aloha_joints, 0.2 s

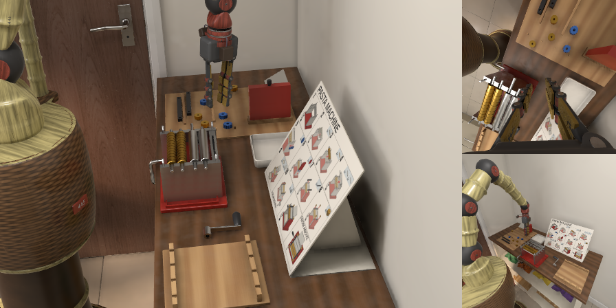R joints -43 18 28 92 0 48 76, 427 373 172, -7 -7 -99, 53 84 -10, 31. Torso joints 275. Base. Camera 1178 -1131 1026, -37 77 -52, 91 40 -5
[-0.755, 0.309, 0.483, 1.605, -0.006, 0.842, 1.327, 0.24, 0.275, 0.000, 0.000, 0.000]

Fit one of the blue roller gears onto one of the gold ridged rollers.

[-0.836, 0.356, 0.476, 1.551, 0.000, 0.825, 1.255, 0.24, 0.275, 0.000, 0.000, 0.000]
